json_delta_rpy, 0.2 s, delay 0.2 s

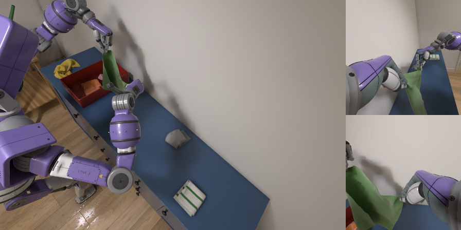R 541 -134 318, 18 67 -72, 98 -9 16, 0, tips 13 43 124, 17 52 126, 7 45 63, -10 43 56. L 549 47 415, -20 -33 -92, -60 79 -15, 0, tips 10 -40 124, 18 -48 125, 6 -45 62, -10 -43 56. Base. Camera 180 -614 1000, 49 26 -83, 67 -73 16

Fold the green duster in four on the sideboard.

{"right": {"position": {"x": -0.9, "y": -2.7, "z": 11.9}, "rotation": {"roll": -5.2, "pitch": -0.4, "yaw": 0.2}}, "left": {"position": {"x": 1.4, "y": 1.3, "z": -8.5}, "rotation": {"roll": -0.1, "pitch": -0.2, "yaw": -3.9}}}
